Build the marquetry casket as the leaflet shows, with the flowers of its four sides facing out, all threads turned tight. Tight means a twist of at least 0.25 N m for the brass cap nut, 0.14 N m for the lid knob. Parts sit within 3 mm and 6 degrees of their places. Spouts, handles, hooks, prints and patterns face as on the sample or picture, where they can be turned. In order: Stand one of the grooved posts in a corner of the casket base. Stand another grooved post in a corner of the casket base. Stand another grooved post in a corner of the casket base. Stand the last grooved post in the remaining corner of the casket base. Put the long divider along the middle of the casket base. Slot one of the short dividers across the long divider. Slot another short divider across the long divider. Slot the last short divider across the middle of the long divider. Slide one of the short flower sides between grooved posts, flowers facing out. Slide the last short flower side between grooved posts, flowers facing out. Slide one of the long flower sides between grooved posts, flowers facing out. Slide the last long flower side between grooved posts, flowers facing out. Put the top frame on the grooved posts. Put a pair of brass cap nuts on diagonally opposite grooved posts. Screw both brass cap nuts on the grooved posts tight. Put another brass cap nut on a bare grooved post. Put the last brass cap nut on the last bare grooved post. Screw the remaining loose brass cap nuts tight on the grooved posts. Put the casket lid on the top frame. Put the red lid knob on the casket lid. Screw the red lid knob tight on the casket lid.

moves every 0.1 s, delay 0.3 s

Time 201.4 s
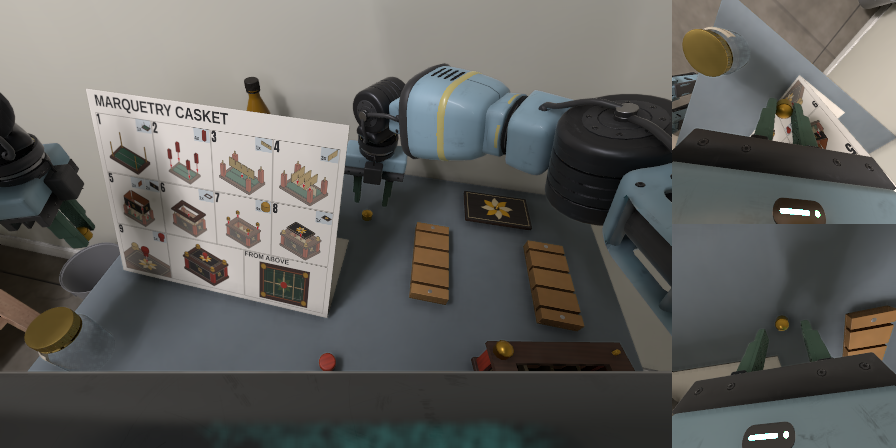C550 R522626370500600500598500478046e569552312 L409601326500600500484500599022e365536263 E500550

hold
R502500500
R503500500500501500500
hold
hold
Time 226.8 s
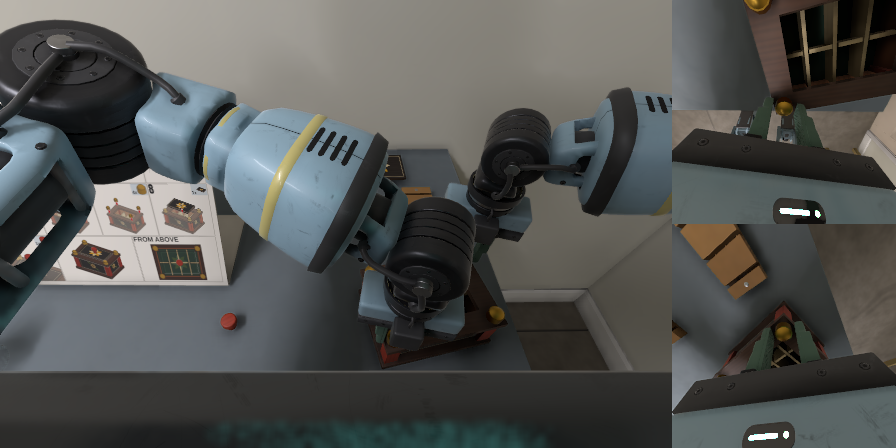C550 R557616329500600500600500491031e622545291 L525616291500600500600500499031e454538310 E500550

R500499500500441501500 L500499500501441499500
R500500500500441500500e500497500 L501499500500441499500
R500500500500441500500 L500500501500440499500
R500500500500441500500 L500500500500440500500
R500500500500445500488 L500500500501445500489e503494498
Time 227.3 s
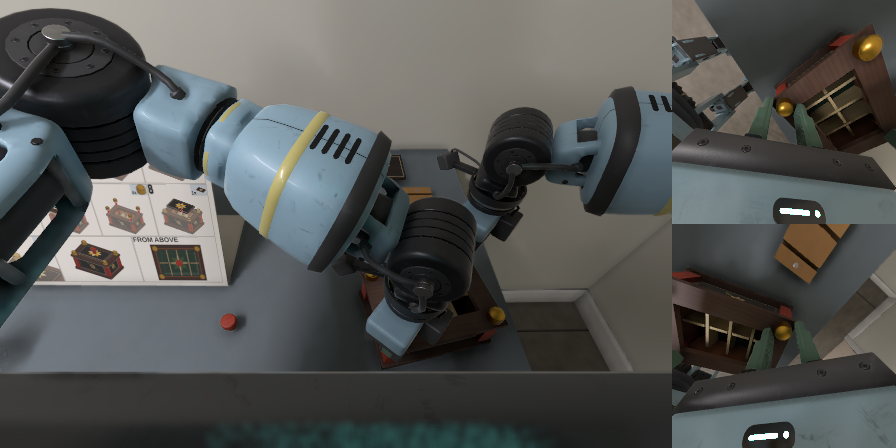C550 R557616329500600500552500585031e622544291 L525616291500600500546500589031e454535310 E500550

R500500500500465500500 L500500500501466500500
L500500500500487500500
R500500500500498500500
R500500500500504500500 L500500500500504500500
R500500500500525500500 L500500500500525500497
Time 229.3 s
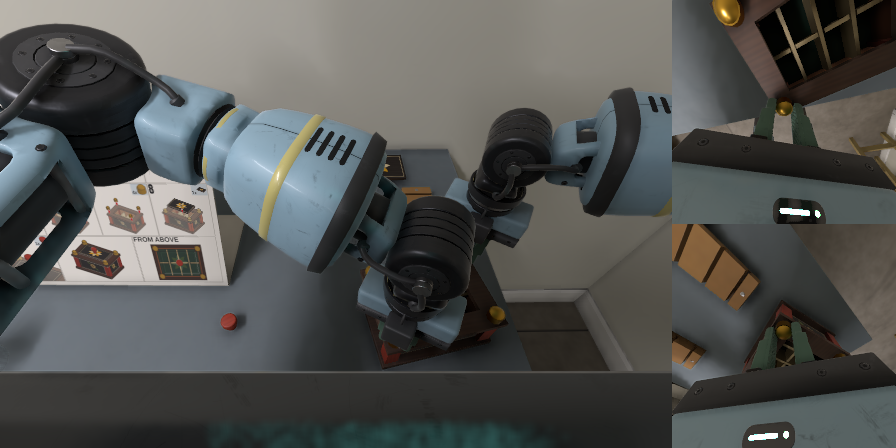C550 R556616329499600500571500430022e622544291 L525616291500600500576500435023e454538310 E500550

R502500500500535500500 L500501499500535500500
R501500500500513500500 L500501499500513500500
hold
hold
R501500501500500500509 L500500499500500500508
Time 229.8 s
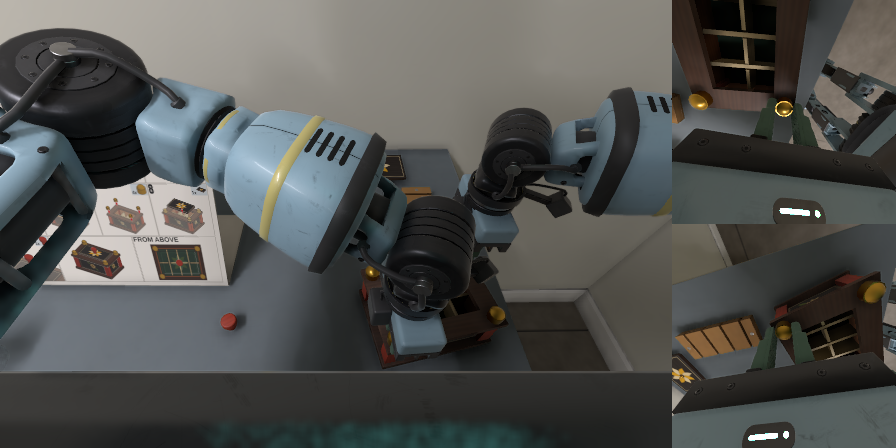C550 R557616329500600500494500400022e622545290 L525616291501600500501500400023e453539310 E500550

hold
hold
hold
R500500499500496499500 L500500500500495500500
R500500499500475500500 L500500500500475500500
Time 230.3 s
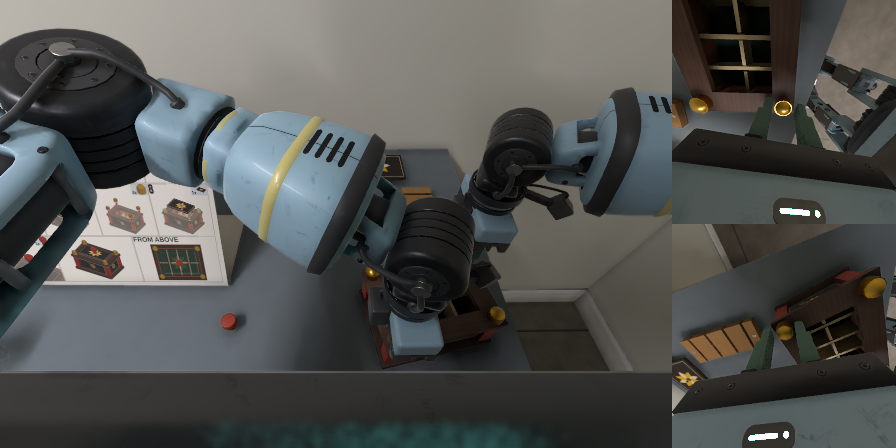C550 R557616329500600500493500400031e622545290 L525616291500600500500500400031e453539311 E500550

R499500500500453500500 L500500500500454500500e502497500
R500500500500443500500 L501500500500443500500
R500500500500441500500e499497501 L500500500500441500500
R500500500500441500500 L500500501501441499500
R500500500500441500500 L500500501501441499500
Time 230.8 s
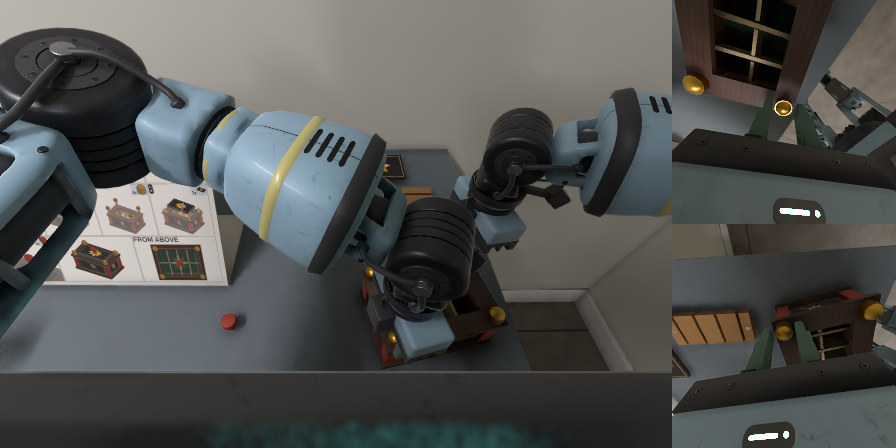C550 R557616329500600500538500408031e622545290 L525616291500600500545500411031e454538310 E500550

R500501500500441500500 L500500500500441499500
R500500501500441501500e500497500 L500500500500441500500e501495499
R500500500500441501500 L500500500500441500500
R500499500500441500500 L500500500501441500500
R500501499500441500500 L500500500500441499500
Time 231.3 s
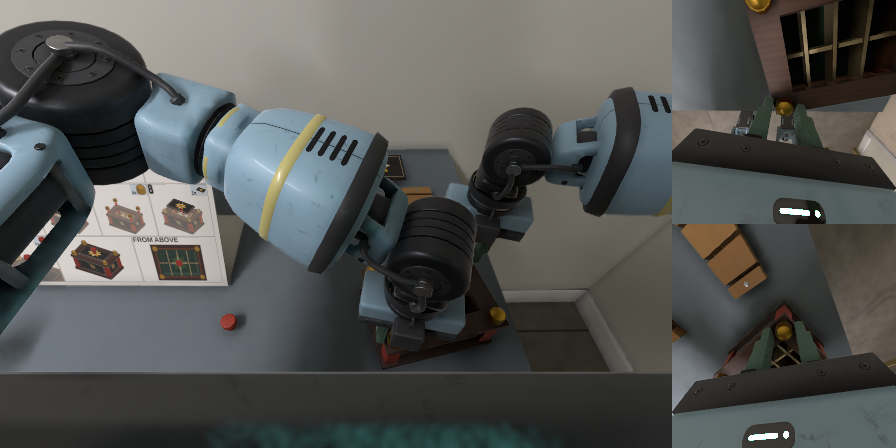C550 R557616329500600500600500492031e622544290 L525616291501600500600499499031e454537310 E500550

R500500500500441500500e500498500 L500499500500441499500
R500500500500441500500 L500499500500441500500
R500499500500441500500 L500500500501441500500
R500500500500441500500e500499500 L500500500501440500500e502494499
R500500500500445501488 L500500500501445500489
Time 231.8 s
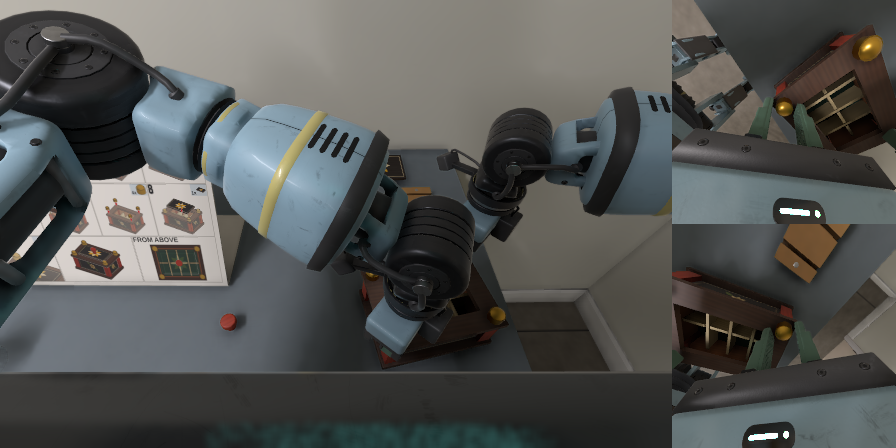C550 R557616329500600500552500585031e622544291 L525616291500600500546500589031e454536310 E500550

R500500500500465501500 L500500500500466500500
R500500500500487500500 L500501500500487500500
hold
R500500500500504500500 L500500500500504500500
R500501500500525500500 L500500500500525500500
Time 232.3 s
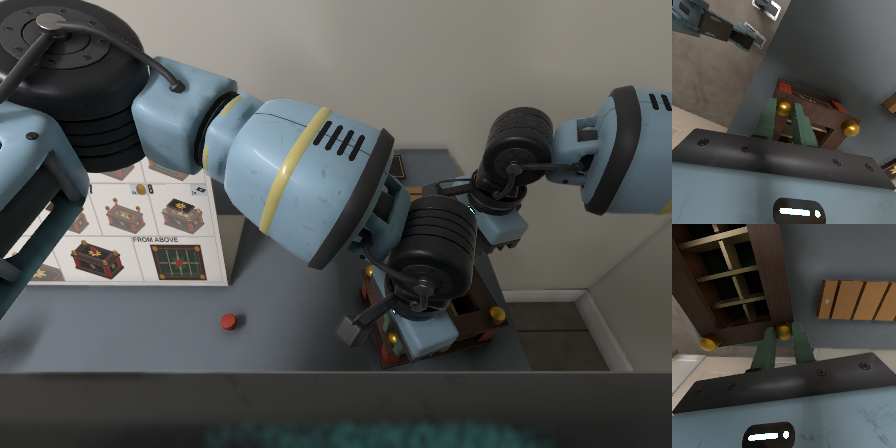C550 R557616329500600500470500595023e622544291 L525616291500600500463500593022e455534309 E500550

R500501500500547500500e500499500 L500501499500547500500
R501501500500557500500 L500501499499557500500
R501501500500559500500 L500501499499559500500
R501501500500559499500e499500501 L500501499499559501500e500502500
R500501500500559499500 L500501499499559501500
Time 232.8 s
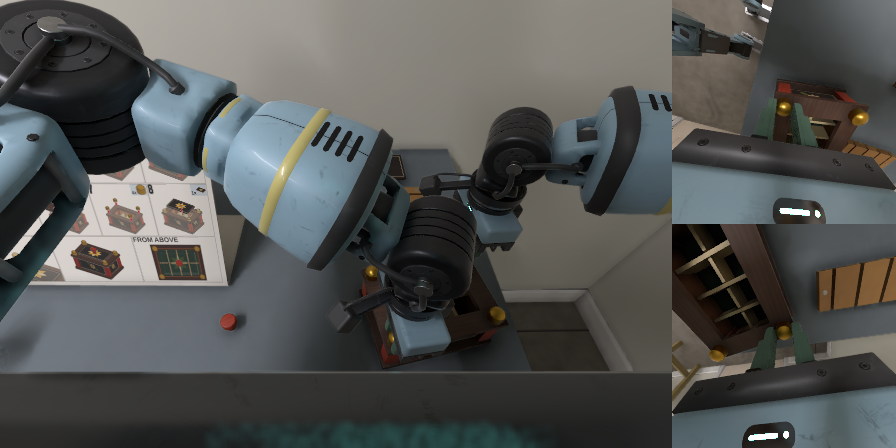C550 R557616329500600500515500599023e622544290 L525616291500600501508499600022e454535310 E500550

R500501500500559500500 L500501499499559501500
R500501500500560500500e500500500 L500501499499559500500
R500501500500560500500 L500501499499560500500
R500501500500559500500 L500501499499560501500
R500501500500559500500 L500501499499559501500e501501500
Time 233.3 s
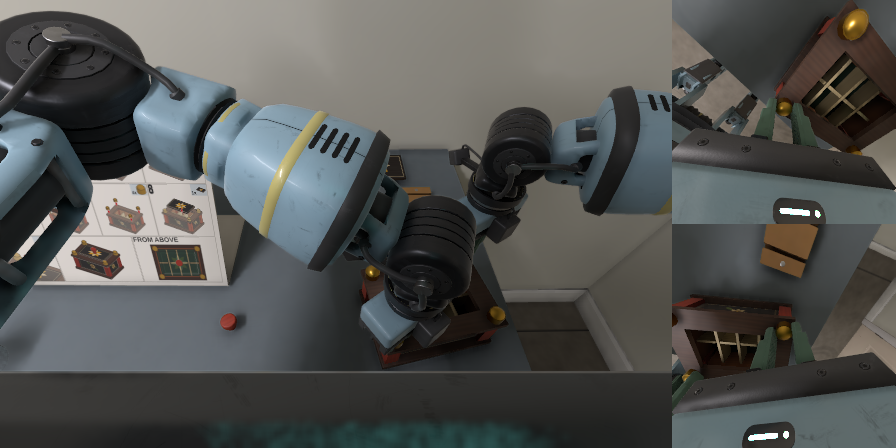C550 R557616329500600500595500532023e622544290 L525616291500600500592500539022e454537310 E500550

R500501500500559500500 L499501499499559501500
R500501500500559500500e499499501 L499501499499559501500
R500501500500559500500 L499501499499559501500
R500501500500559500500 L499501499500559500500
R500501500499555500500e499500500 L499501499499555500500
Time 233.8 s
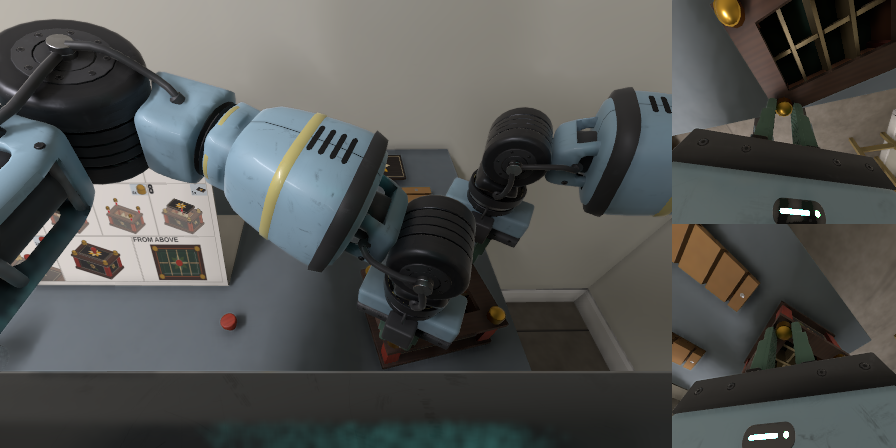C550 R557616329500600500571500430023e622545290 L525616291500600500576500435022e453538310 E500550

R500501500499535500500 L499501499499535501500
R500501500500513500500 L499501499500513501500
hold
hold
R500501500500500500510 L499501499500500500509
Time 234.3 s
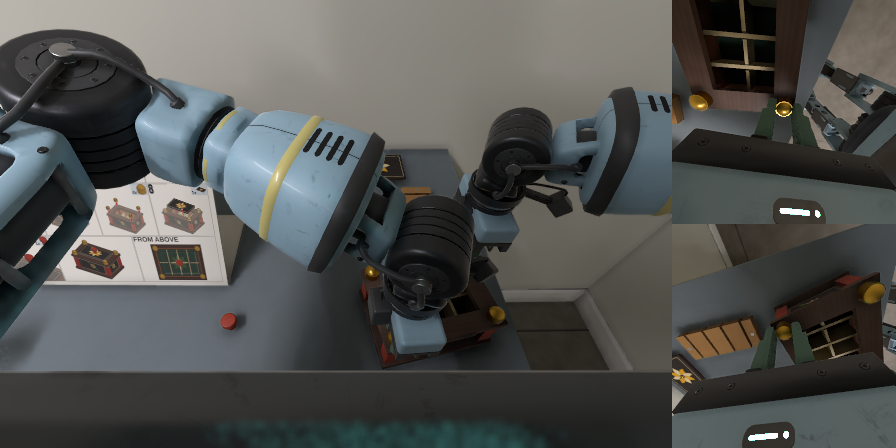C550 R557616329500600500493500400023e622545291 L525617292501600500501500400022e453539311 E500550

R500501500500500500509
hold
R500499501500499500500
R500499500500495500500 L500499500500495500500
R499500500500475500500 L500500500500475500500
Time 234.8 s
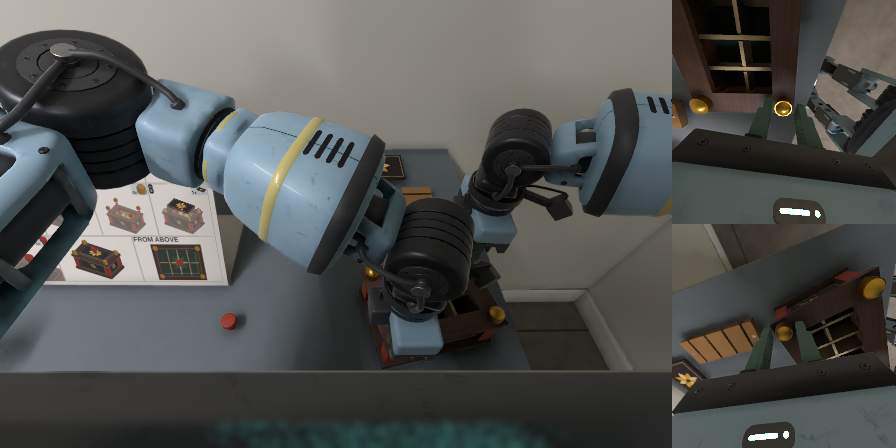C550 R557616329500600500492500400032e622545290 L525617291501600500500500400031e453539311 E500550

R500500500500454500500 L500500500500454500500e502497500
R500500500500443500500 L500500500500443500500
R500500500500441500500e500498500 L501500501500441500500
R500500500500441500500 L500500501500441499500
R500500500500441500500 L500500500501441499500
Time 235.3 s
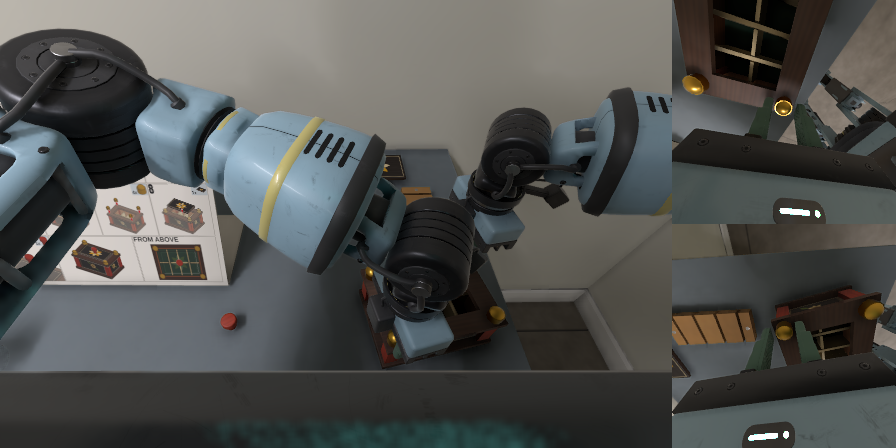C550 R557616329500600500538500407032e622545290 L525617291500600500545500411031e454538310 E500550

R500501500500441500500e500499500 L500500499500441500500
R500500500500441501500 L500500500500441500500
R500500500500441501500 L500500501501441500500e501494500
R500500500500441500500 L500500500501441500500
R500499500500441500500e499497501 L500500499500441499500
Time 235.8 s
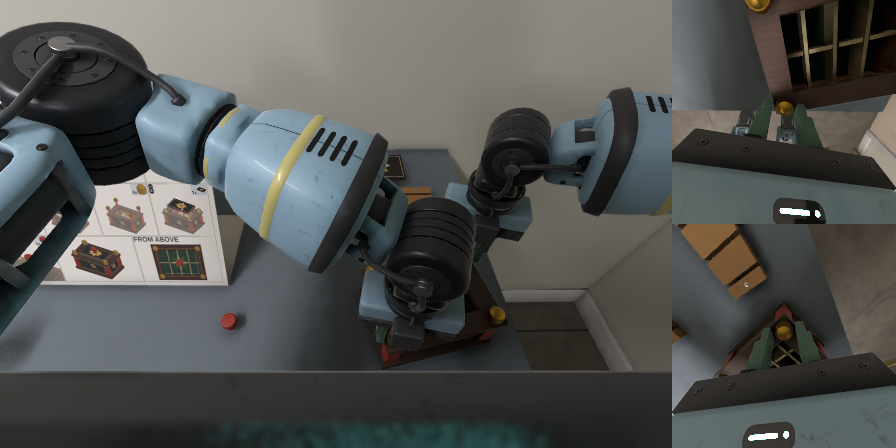C550 R557616329500600500600500492032e622544291 L525616291500600500600500499031e454538310 E500550

R500499500500441500500 L500499500500441499500
R500500500500441500500 L500500501501440500500
R500501500500441500500e500499500 L500500500501440500500
R500500500500441501500 L500500500500441499500
R500500500500445501488 L500500500500445499488
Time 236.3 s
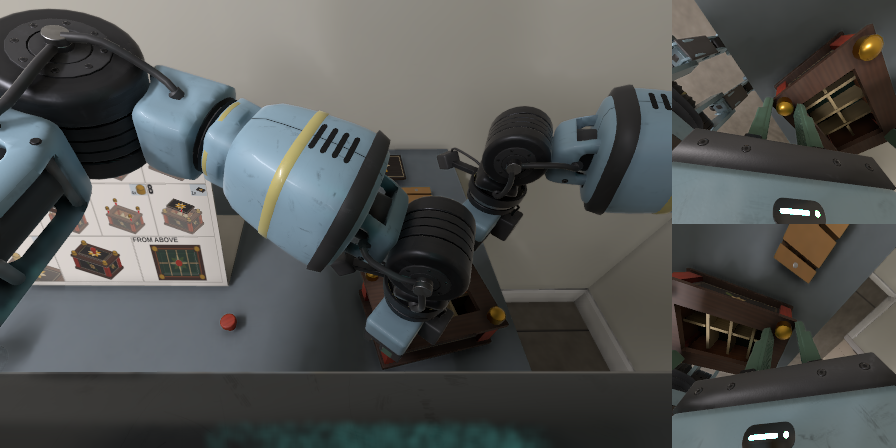C550 R557616329500600500553500585032e622544291 L525616291500600500546500589031e455536310 E500550

R500501500500465500500 L500500500500465500500
R500500500500487500500
hold
R500500500500504500500 L500500500500504500500
R500500500500524500500e499497501 L500500500500524500500e501498499
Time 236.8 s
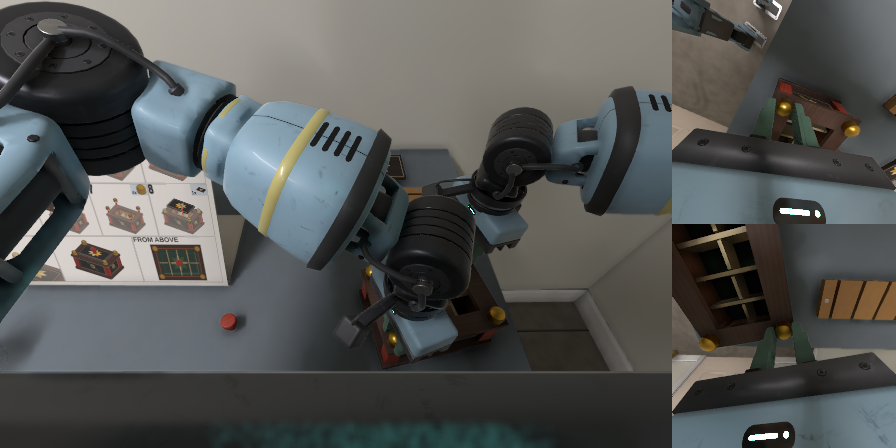C550 R557616329500600500470500595021e622544290 L525616291500600500463500593023e455535310 E500550

R500500500500546500500 L500500500500546500500
R500500500500557500500 L500500500500557500500
R500500500500559500500 L500500500500559501500
R500500500500559500500e499499501 L500500499500559501500
R500500500500559500500 L500500499499559500500
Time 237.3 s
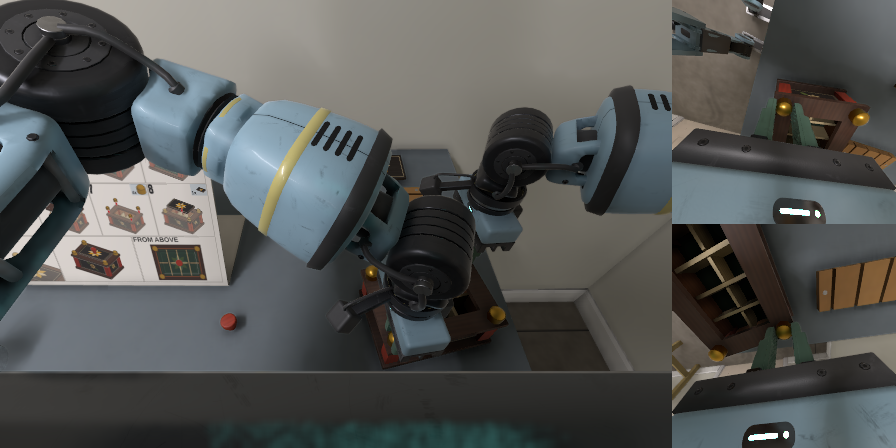C550 R557616329500600500515500599021e622544290 L525616291500600500507500600023e454535310 E500550

R500500500499559500500 L500500499499559500500e499502500
R500500501499560500500 L499501499499559501500
R500500501500559499500 L499500499499559501500
R500500501500555499500e500499501 L499501499499558501500
R501500501500535500500 L499501499499553501500
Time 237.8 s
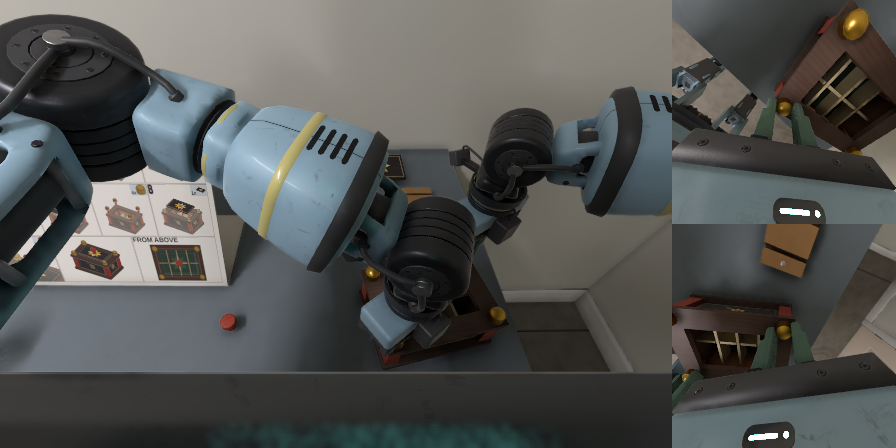C550 R557616329500600500595500532021e622544290 L525616291501600500592499539023e454537310 E500550

L499502499499548501500e501500500
L499502499500545501500
R501500501501500499500 L499503499500545501500
L499503499500545502500
L499503499499544502500
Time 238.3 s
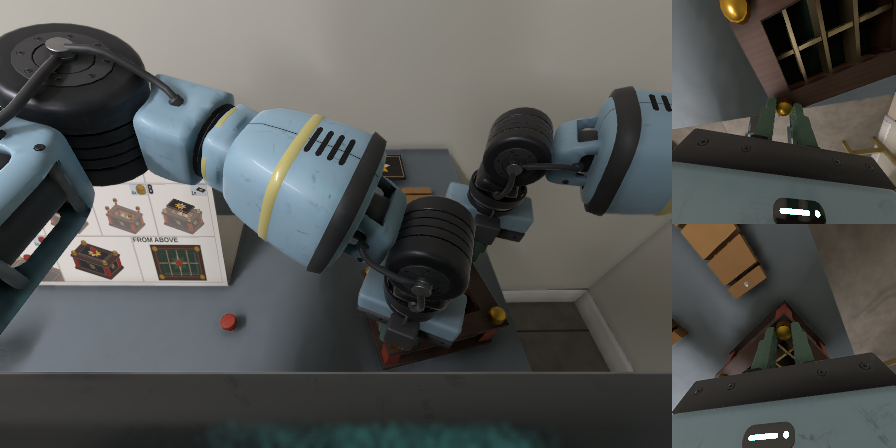C550 R557616329499600499595500469021e622544290 L525616291501600500583499445023e453538310 E500550

L499503500499544501500
R501500501500502500500 L500502500499542500500
R501501501500518500500 L500502500500527500500
R501501500500535500500
R501502500500543500500
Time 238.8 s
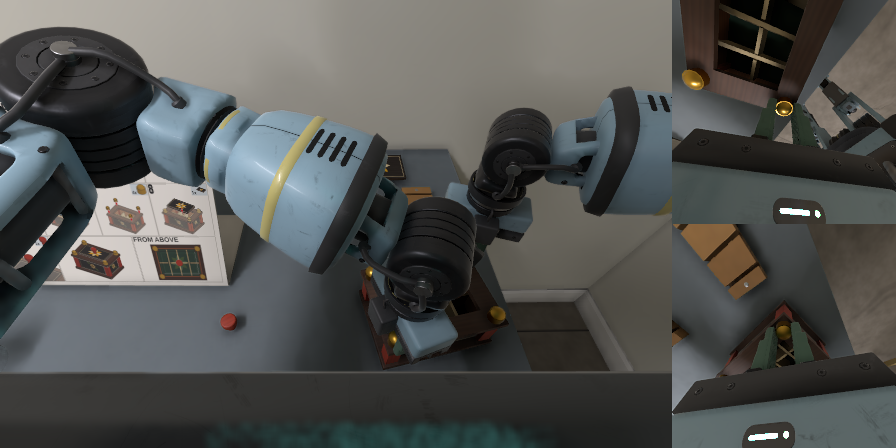C550 R557616329500600500595500468021e622544291 L525617291500600500517500401023e453539311 E500550

R500502501500544500500e499500501
R501502501500544499500
R501502500500544499500
R501502500500545500500
R500502500500542500500e500500500
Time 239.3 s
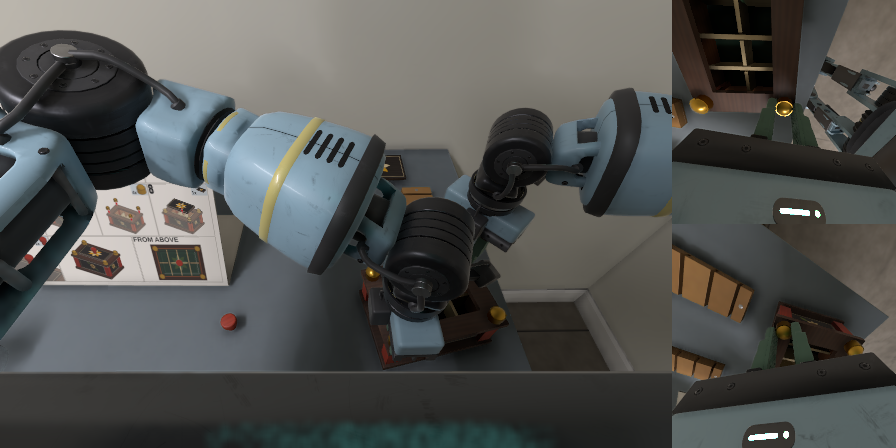C550 R557616329500600500555500416021e622544291 L525617291501600500501500400023e453539311 E500550

R500502500500527500500
R500502500500510500496
hold
R500501500
hold
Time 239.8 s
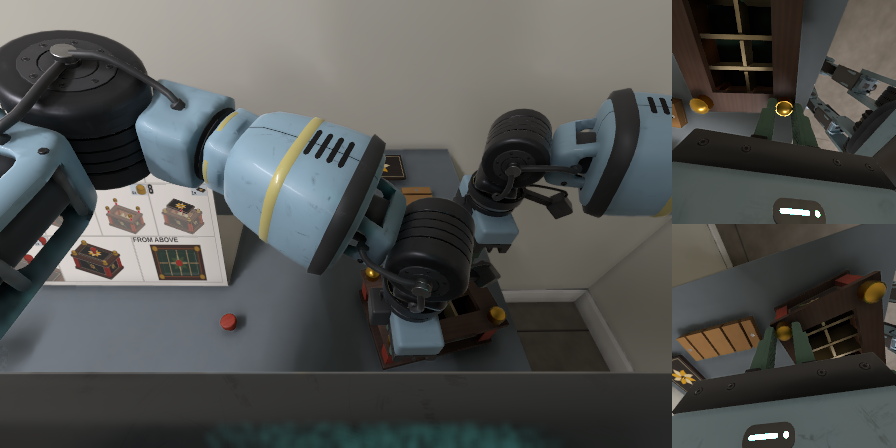C550 R557616329500600500493500400023e622545290 L525617291501600500501500400023e453539311 E500550

hold
R500501500500500500510 L500501500500500500510
R500501500500500500509 L500501500500500500509
L500501500
hold
R500500500500486500500 L500500500500487500500
R500500500500463500500 L500500500500464500500e502496499
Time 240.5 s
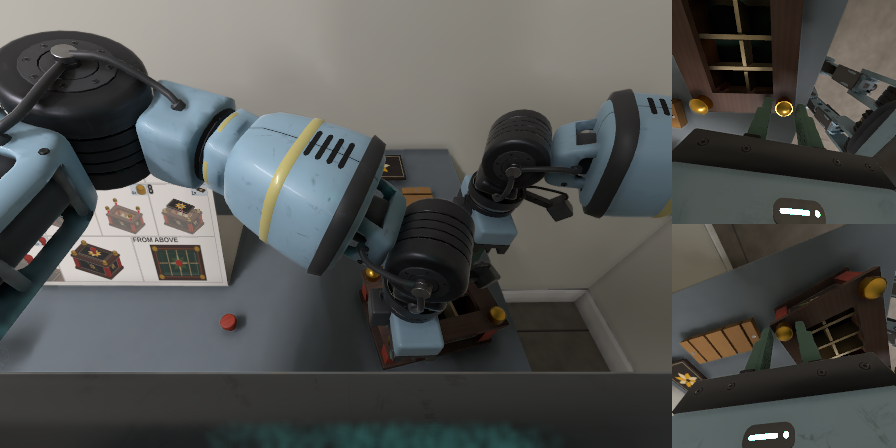C550 R557616329500600500493500400031e622545290 L525617291501600500501500400032e453539310 E500550

R500500500500447500500 L500500500500447500500
R500500500500442500500 L500499500500441500500
R500500500500441500500e499497501 L500500500500441500500
R500500500500441500500 L500500500501441500500
R500499500500441500500 L500500500501441499500
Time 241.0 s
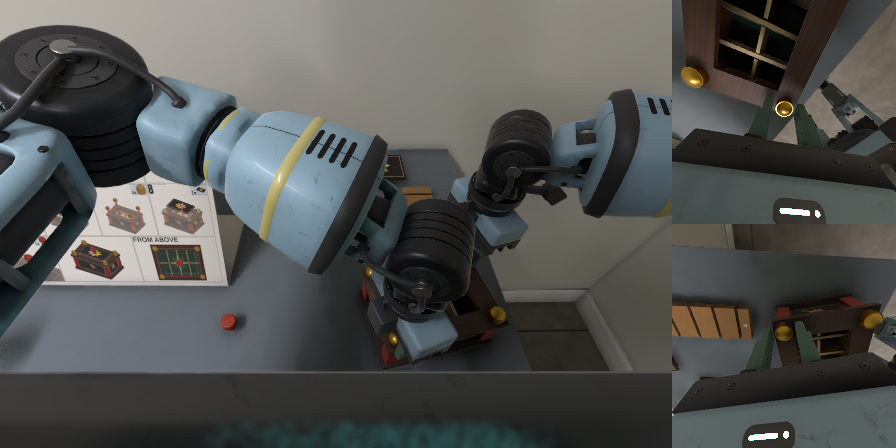C550 R557616329500600500548500412031e622545290 L525617291500600500554500416032e454538310 E500550

R500500500500441500500 L500499500501441499500
R500500500500441500500e499498500 L500499500500441500500e501495499
R500500500500441500500 L500500500500441500500
R500499500500441500500 L500500500501440499500
R500500500499441500500 L500500500500440499500
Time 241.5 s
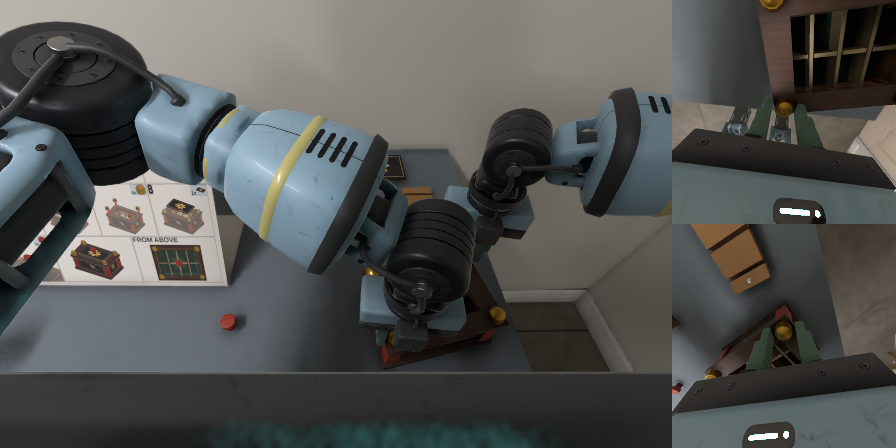C550 R557616329500600500600500503031e622544290 L525617291500600500599500510032e454537310 E500550

R500499500500440500500e500497500 L500499500500441499500
R500500500500440501500 L500499500500441500500
R500500500500441501500 L500500500501441500500e503494499
R500500500500441500500 L500500500501441500500
R500499500500454500488 L500499500500454500488
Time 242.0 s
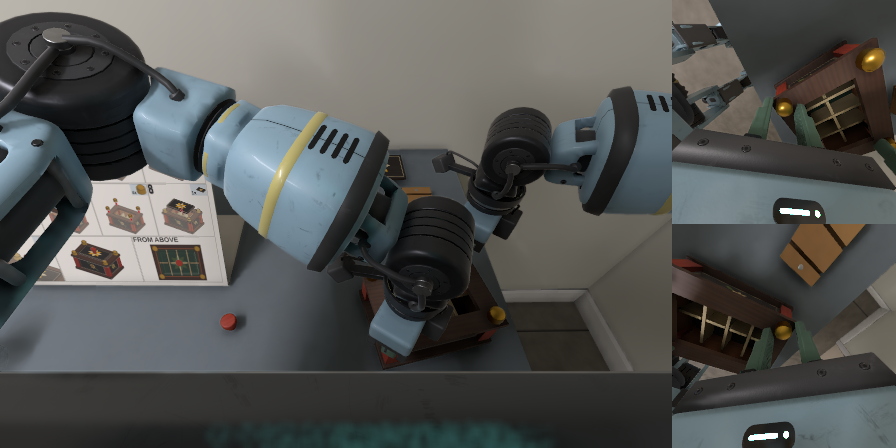C550 R557616329500600500542500591031e622544290 L525616291500600500536500593032e454536310 E500550

R500500500500478500500 L500500500500477500500
R500500500500494500500
hold
L500501500500513500500
L500501500500536500500
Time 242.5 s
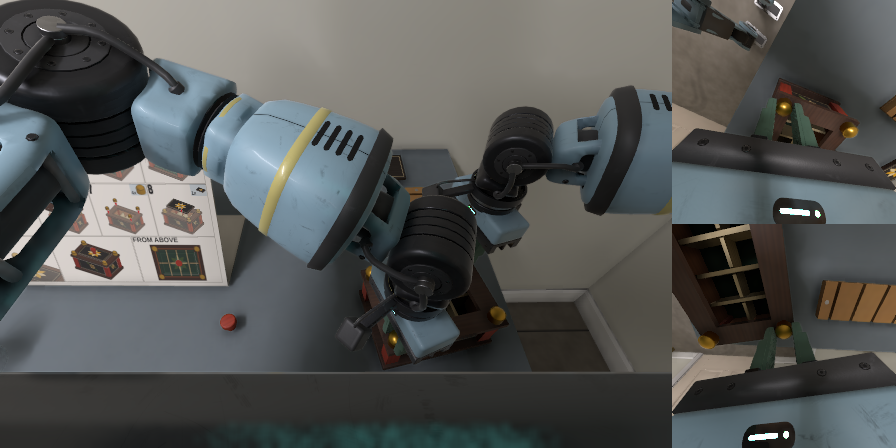C550 R557616329500600500470500595022e622544290 L525616291500600500462500593022e455534310 E500550

L500502500500552500500
L500502500499557500500e500503500
L500502500499558501500
L499502500500558501500
L500502499500558500500
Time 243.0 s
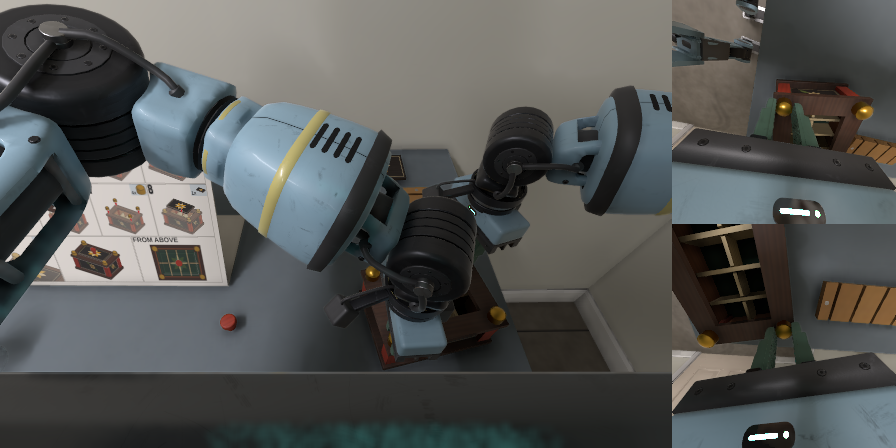C550 R557616329500600500469500595022e622544290 L525616291501600500516500599024e454536310 E500550

L500501499499558500500
L500501499499558500500
L500501499499558501500e500500500
L499501499500557501500
L499501500500558501500
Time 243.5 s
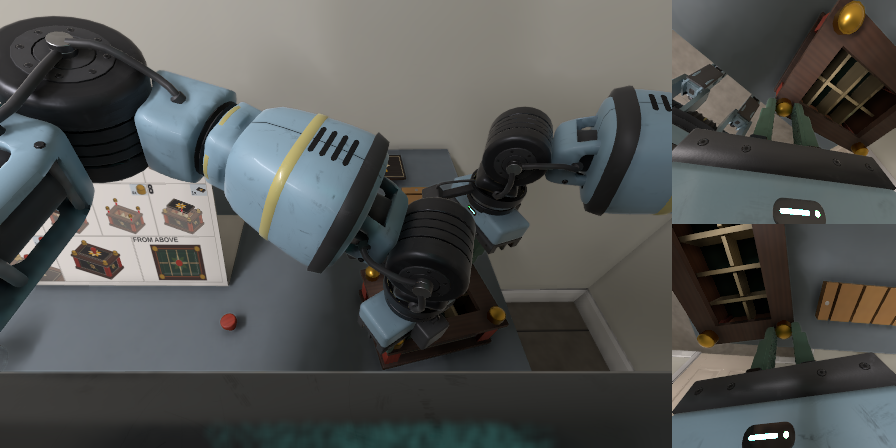C550 R557616329500600500469500595022e622544290 L525617291500600500594500533023e454538310 E500550

L500501500499558501500
L500500500499558501500
L500500500499558500500
L500500500500558501500e501499500
R500501500500513500500e499497501 L500500500500545501500
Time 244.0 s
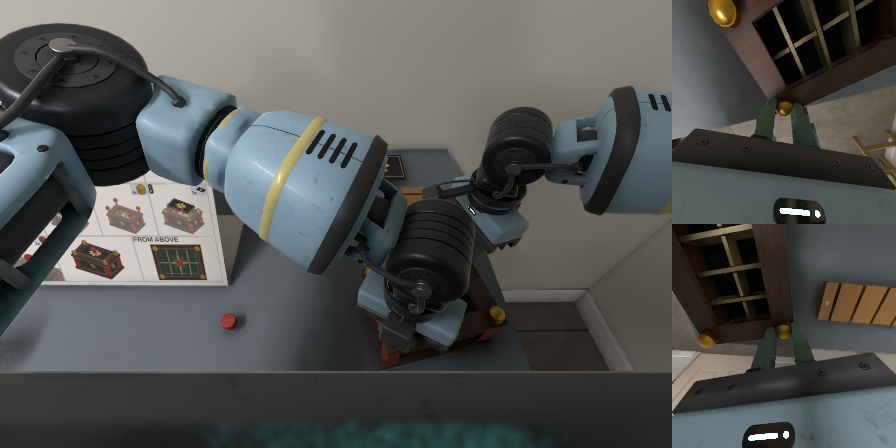C550 R557616329500600500469500595022e622544291 L525617291500600500575500434023e453539310 E500550

R500502500500536500500 L501500500500522500500
R500502500500552500500 L501500500500506500500
R500502501500557500500
R500502501500558500500e499500501
R500502501500558500500
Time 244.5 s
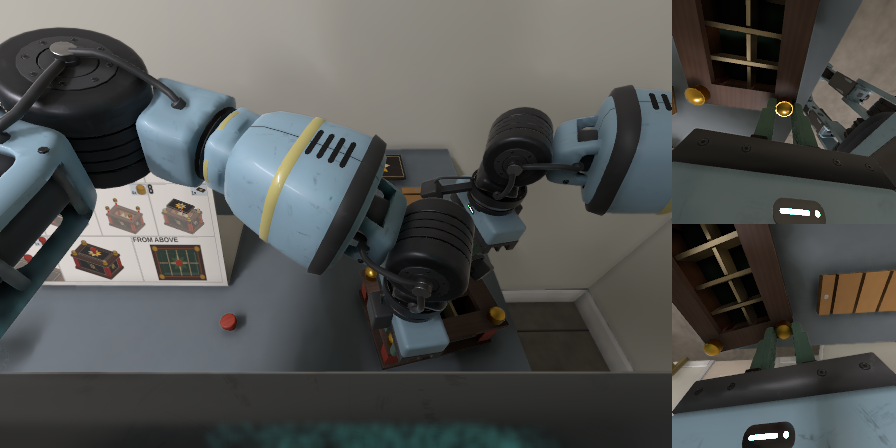C550 R557616329500600500503500600023e622544290 L525617291500600500512500401022e453539310 E500550

R500502500500558500500
R501502500500558500500
R501501500499558500500e499500500 L500500500
R500501500499558500500
R500501500500558500500
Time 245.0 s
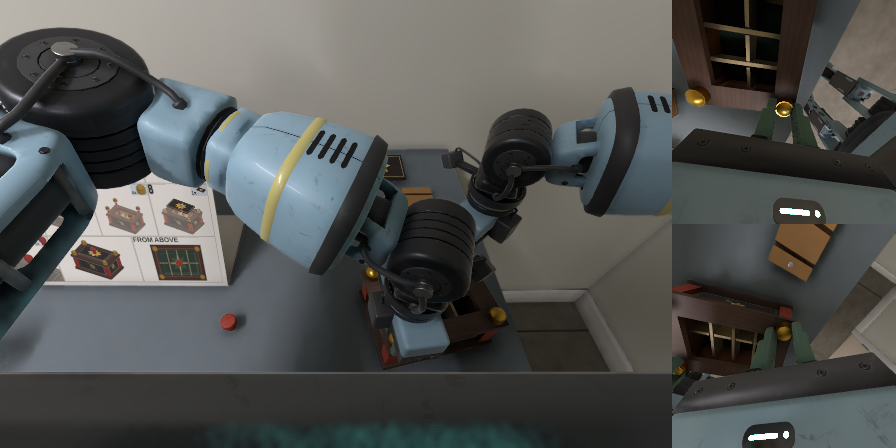C550 R557616329500600501589500546022e622545290 L525617291500600500512500401022e454539310 E500550

R500501499500558500500e500500500
R499500499500558500500
R499500500500558500500
R499500500500558500500
R499500500500558500500e499499501
